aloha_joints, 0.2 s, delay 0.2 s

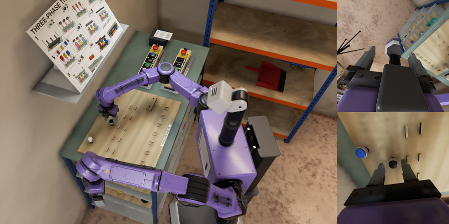R joints 91 57 89 84 -54 -110 -2, 563 -348 57, 0 0 -100, -90 43 0, 46. L joints 148 5 24 61 20 -111 55, 564 161 320, 0 0 -100, 0 -100 0, 94. Torso joints 724. Base. Camera 389 601 1397, -9 -58 -81, -99 11 3
[2.591, 0.081, 0.419, 1.059, 0.352, -1.944, 0.952, 1.00, 1.591, 0.999, 1.558, 1.472, -0.943, -1.917, -0.033, 0.49, 0.724, 0.000, 0.000, 0.000]

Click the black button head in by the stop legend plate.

[2.591, 0.081, 0.419, 1.059, 0.352, -1.944, 0.952, 1.00, 1.568, 1.003, 1.547, 1.478, -0.974, -1.871, -0.053, 0.49, 0.724, 0.000, 0.000, 0.000]
